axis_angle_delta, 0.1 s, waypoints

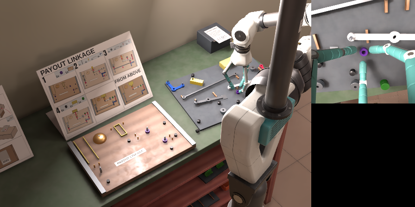R 363 -517 40, 0 0 -100, -87 -49 0, 28, tips 0 -21 199, 17 10 200, -18 10 200. Base. Camera -371 800 1395, 49 -53 -70, -76 -65 -4

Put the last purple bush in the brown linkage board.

position: 0.0 0.0 -1.8; rotation: -0.49 -0.67 0.56 0.5; gripper: 2.8; thumb: 0.0 0.1 0.0; index: -0.1 0.0 0.0; middle: 0.1 0.0 0.0
base: 0.0 -0.1 0.0
